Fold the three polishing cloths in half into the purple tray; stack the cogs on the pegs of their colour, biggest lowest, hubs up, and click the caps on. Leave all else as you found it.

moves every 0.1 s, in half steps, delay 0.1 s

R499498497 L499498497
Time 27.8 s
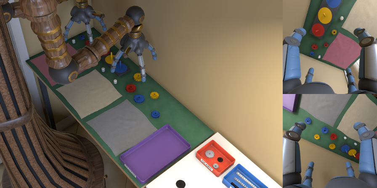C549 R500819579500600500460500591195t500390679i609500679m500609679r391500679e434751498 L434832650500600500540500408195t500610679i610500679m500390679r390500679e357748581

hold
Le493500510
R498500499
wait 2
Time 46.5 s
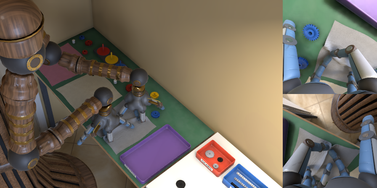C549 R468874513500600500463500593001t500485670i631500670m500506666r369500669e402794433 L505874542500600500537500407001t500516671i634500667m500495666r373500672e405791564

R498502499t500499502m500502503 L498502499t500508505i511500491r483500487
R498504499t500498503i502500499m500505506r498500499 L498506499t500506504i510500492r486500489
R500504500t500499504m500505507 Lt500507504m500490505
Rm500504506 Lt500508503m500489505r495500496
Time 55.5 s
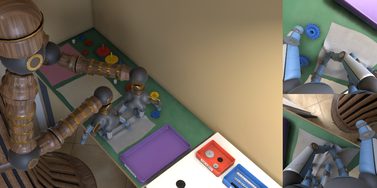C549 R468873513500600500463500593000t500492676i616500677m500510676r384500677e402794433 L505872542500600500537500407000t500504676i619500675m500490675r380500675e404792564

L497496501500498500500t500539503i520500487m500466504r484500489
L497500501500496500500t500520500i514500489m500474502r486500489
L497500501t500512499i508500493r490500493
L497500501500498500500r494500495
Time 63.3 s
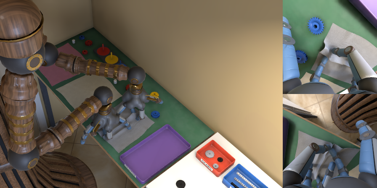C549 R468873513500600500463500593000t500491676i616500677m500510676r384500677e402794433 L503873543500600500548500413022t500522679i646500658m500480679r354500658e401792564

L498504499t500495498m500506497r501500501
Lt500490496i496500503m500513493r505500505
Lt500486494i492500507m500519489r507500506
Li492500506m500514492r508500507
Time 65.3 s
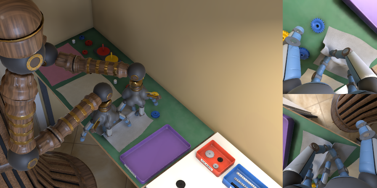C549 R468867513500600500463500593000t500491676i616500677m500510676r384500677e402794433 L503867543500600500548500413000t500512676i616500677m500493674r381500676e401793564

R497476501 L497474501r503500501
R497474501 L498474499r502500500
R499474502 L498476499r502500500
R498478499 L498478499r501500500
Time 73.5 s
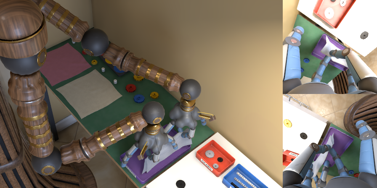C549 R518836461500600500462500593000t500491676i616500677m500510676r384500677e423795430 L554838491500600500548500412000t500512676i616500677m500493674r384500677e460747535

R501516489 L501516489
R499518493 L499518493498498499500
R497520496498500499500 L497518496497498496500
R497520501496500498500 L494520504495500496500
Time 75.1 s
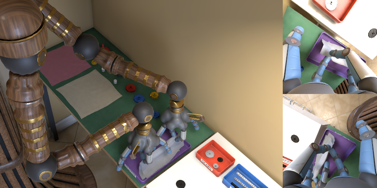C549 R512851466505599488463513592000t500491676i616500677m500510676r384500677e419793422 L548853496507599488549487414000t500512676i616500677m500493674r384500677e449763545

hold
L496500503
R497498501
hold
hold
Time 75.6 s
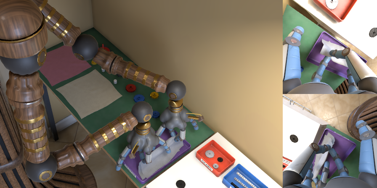C549 R512852467505599488463514592000t500491676i616500677m500510676r384500677e419793422 L548854497507599488548486414000t500512676i616500677m500493674r384500677e448765546

hold
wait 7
R494502504 L494500504
R489506508498500499500 L490504506
R488510512 L488510512498500499500
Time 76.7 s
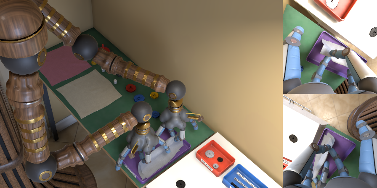C549 R511852467505599487463514592000t500491676i616500677m500510676r384500677e419793422 L547854497507599488549486414000t500512676i616500677m500493674r384500677e448765546

R487512514498500499500 L487510514
R484514515496500498500 L484512515496500498500
R484514515 L485514513
R484514515498500499500 L487512514
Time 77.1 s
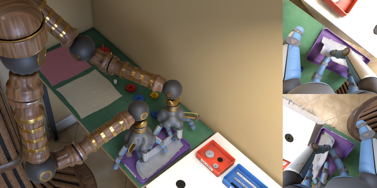C549 R509855470506599485463516592000t500491676i616500677m500510676r384500677e419793421 L544857500508599486548484414000t500512676i616500677m500493674r384500677e444768549

R487512514498500499500 L487512514498500499500
R486514515498500499500 L485514513
R486514515498500499500 L485512513497500496500
R485514513498500499500 L485514513
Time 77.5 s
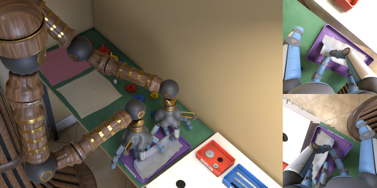C549 R506859473507598484463518591000t500491676i616500677m500510676r384500677e419793421 L542860502508599485548483414000t500512676i616500677m500493674r384500677e441771551

R484516515498500499500 L487514514498500499500
R487516514498500499500 L487512514498500499500
R487514514498500499500 L487514514498500499500
R488514512 L488512512498500499500
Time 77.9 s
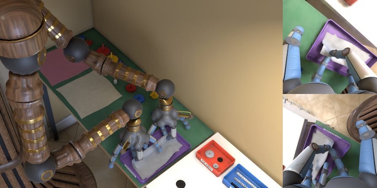C549 R503863476507598482464519591000t500491676i616500677m500510676r384500677e419793421 L539864505509598483548481414000t500512676i616500677m500493674r384500677e437775553

R489512510498500499500 L489510508498500499500
R491508509e508500502 L492508507498500499500
R492504507 L495504506
R495502502
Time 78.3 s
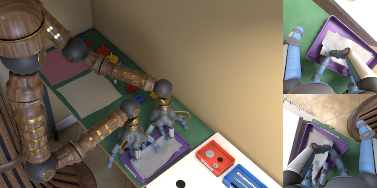C549 R502865478507598481464520591000t500491676i616500677m500510676r384500677e419793421 L538866507510598482548480415000t500512676i616500677m500493674r384500677e435776554

R497500501
L497498501
hold
R497498501498500499500
hold
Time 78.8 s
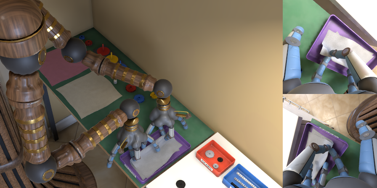C549 R501866478507598481464520591000t500491676i616500677m500510676r384500677e419793421 L538867507510598482548480415000t500512676i616500677m500493674r384500677e434777554

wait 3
Rt500515489i501500499m500477483r499500500 Lt500494496i501500499m500508495r499500500
Rt500504495i512500494m500490492r489500494 Lt500501499i512500494m500498499r488500494
Rt500489501i517500491m500508500r483500491 Lt500511502i517500491m500486503r480500489
Rt500482503i522500486m500518503r478500487 Lt500515503i521500487m500480505r473500482
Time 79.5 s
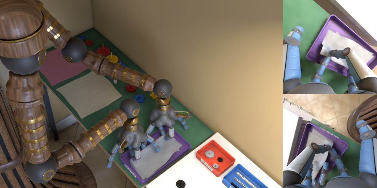C549 R501866478508598480464521591000t500491676i618500676m500509675r381500676e419793421 L538867507510598482548480415000t500512676i619500676m500493674r381500676e434777554

Rt500481504i517500488m500521505r481500487 Lt500513503i516500489m500482505r482500487
Rt500490502i514500489m500513504r487500490 Li513500490r489500491
Rr493500494 Li509500493
hold
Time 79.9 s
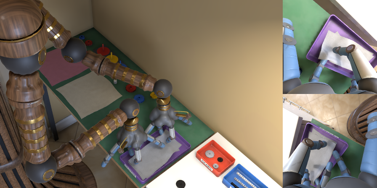C549 R501866478508598480464521591036t500472679i642500661m500528679r357500661e419793421 L538867507510598482548480415034t500527679i641500662m500473679r356500659e434777554

Rt500501500
L496496503i502500498
R496498503m500499500
R496496505 L494496504
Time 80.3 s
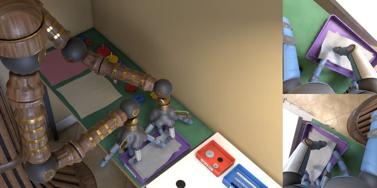C549 R501866478508598480464521591036t500472679i645500658m500528679r355500658e419793421 L538866507510598482548480415036t500527679i644500659m500472679r354500658e434777554

R493494505 L493494505
R493492505 L492492507i503500497
R492488507 L492490507
R491486509 L489488508
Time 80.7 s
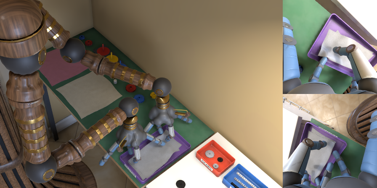C549 R500864479508598480464521591035t500473679i645500658m500528679r355500658e419793421 L537865508510598482548480415036t500528679i644500660m500472679r354500658e433778555

R490484511 L489484508
R489482510 L490480511
R488478512 L488478512
R488476512 L487476514
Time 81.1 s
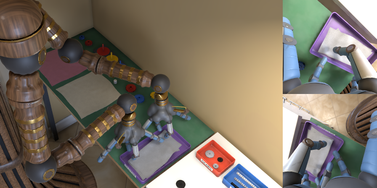C549 R499861481508598481464521591035t500473679i645500658m500528679r355500658e419793421 L535862510510598482548479415036t500528679i644500660m500472679r354500658e430780557

R489472513 L489472515
R489468513 L490468511
R489466513 L489468510
R489468508 L491468509
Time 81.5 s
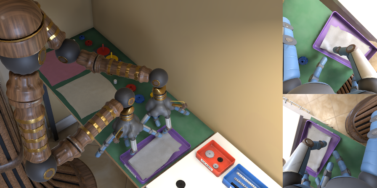C549 R496855484508598481464521591035t500473679i646500658m500528679r354500658e419793422 L533855513510598482548479415036t500528679i644500660m500472679r354500658e427782558

R492470507 L492468507
R495472506 L493472505
R494480504 L496480505
R495490502 L497488501
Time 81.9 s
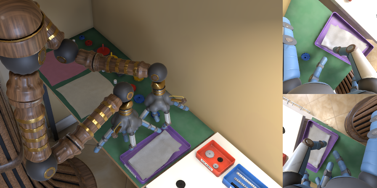C549 R495848485508598481464521591035t500473679i646500658m500528679r354500658e419793423 L532849514510598482548479415036t500528679i644500660m500472679r354500658e425783559

R497496501
hold
hold
R497498501502498501500 L486496515t500504500m500496500
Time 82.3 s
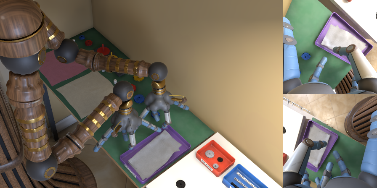C549 R495848485508598481464521591035t500473679i646500658m500528679r354500658e420793423 L532849514510598482548480415036t500528679i644500660m500472679r354500658e425783559

R496494503504498502500 L472494531504502502500t500510500m500490500
R496492505505498503500 L461492544505502503500t500511500m500489500
R495492506508498502500 L456490554507502503500t500508500
R497492505508498502500 L452492559507502503500
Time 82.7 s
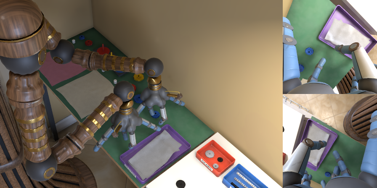C549 R495847486506599484462517591035t500473679i646500658m500528679r354500658e419793423 L526847522509598485547482414055t500538679i644500660m500463679r354500658e420785561

R497490505507498503500 L452490559507502503500
R497490507507498503500 L450490558508502506500m500499500
R497492507507498503500t500497500m500503500 L451492556508502506500t500502500m500497500
R497494507507496503500t500492500m500508500 L449494555509504504500t500508500m500492500
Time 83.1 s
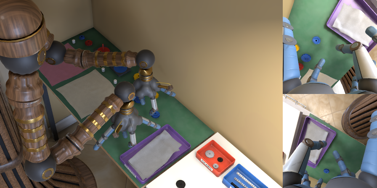C549 R494845487504599490460511591035t500472679i646500658m500528679r354500658e419793422 L515845535506599490546488412060t500540679i644500660m500460679r354500658e411789563

R495494511507492503500t500487500m500513500 L447494555507508503500t500510500m500490500
R493496514505486503500t500484500m500517500 L445494554505518503500
R493496519504478502500t500486500m500516500 L442498552505526503500t500503500
R492498521502476501500t500491500 L441500549505530503500
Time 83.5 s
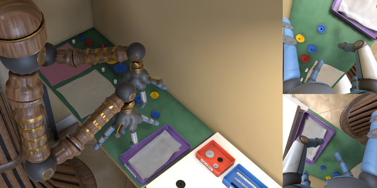C549 R494844490502600495452506588066t500457679i646500658m500542679r354500658e419793422 L503844547504600494537493407079t500550679i644500660m500451679r354500658e400793564

R492500521502476501500 L441500549504530502500
R491500523502474501500 L439500548504530502500
R491500523502474501500 L437502548504530502500
R492500521502476501500 L440502547504530502500
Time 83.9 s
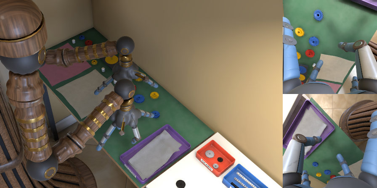C549 R493844494502600496437504578080t500451679i646500658m500550679r354500658e420793423 L492844556502600495517495402080t500550679i644500660m500450679r354500658e388795563

R493500523502476501500e514502507 L440502547504530502500
R493500523503474504500 L440502547504530502500
R493498523503474504500 L441502545504530500500
R493498523502476501500 L440500547506528501500
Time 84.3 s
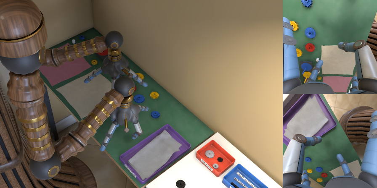C549 R491845500501600498422502562080t500450679i646500658m500550679r354500658e423794424 L477845568501600497490497401080t500550679i644500660m500450679r354500658e376797560

R491500524502476501500 L439502544505528503500
R490504526502474501500 L443504539504530502500
R489506528502472501500 L447506537502528501500
R488506530502470501500 L450508531502528501500e466496479
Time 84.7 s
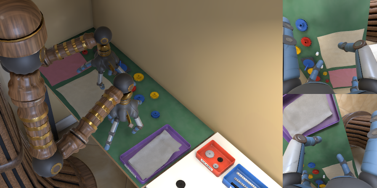C549 R490845505500600499412500547080t500450679i646500658m500550679r354500658e424794427 L466845577501600499470499404080t500550679i644500660m500450679r354500658e366797556

R486508533501468498500 L451510528502528501500
R484510534501468498500 L452510526502526501500
R484510534500470500500 L452510526502526501500
R484510534500470500500 L454510527502528501500
